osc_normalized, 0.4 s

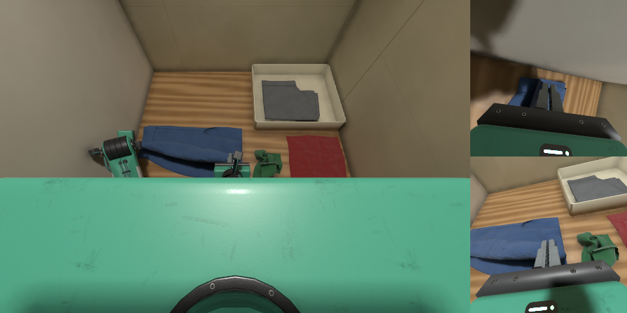R 373 11 157, 82 1 -58, 1 -100 0, 4. L 465 433 89, 51 34 -79, 84 0 55, 4. Base. Head 0 66. Camera 111 1 748, 41 0 -91, 0 -100 0

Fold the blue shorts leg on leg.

[-0.151, -0.003, -0.329, 0.000, 0.000, 0.000, 0.99, -0.085, 0.002, -0.125, -0.003, -0.070, -0.001, 0.90, 0.000, 0.000, 0.000, 0.000, 0.000]
